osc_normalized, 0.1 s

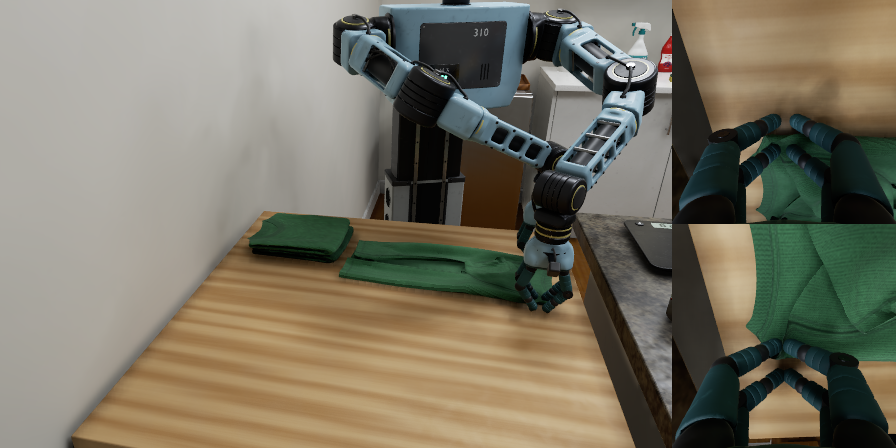R 342 129 864, 0 0 -100, -39 -92 0, 0, tips 19 -9 128, 19 7 127, -19 6 127, -19 -6 127. L 507 51 865, 0 0 -100, -40 -92 0, 8, tips 18 13 130, 19 -11 129, -19 -11 129, -19 10 128. Base. Camera 1285 -434 1425, -90 11 -43, 13 99 -2

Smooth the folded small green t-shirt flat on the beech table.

[-0.005, -0.008, -0.005, 0.000, 0.000, 0.000, 1.00, 0.000, 0.000, 0.000, 0.000, 0.000, 0.000, 0.000, 0.000, 0.000, 0.000, 0.000, 0.000, -0.001, -0.004, 0.000, 0.000, 0.000, 0.000, 0.92, 0.000, 0.006, 0.002, 0.000, 0.000, 0.000, 0.000, 0.000, 0.000, 0.000, 0.000, 0.000, 0.000, 0.000, 0.000]
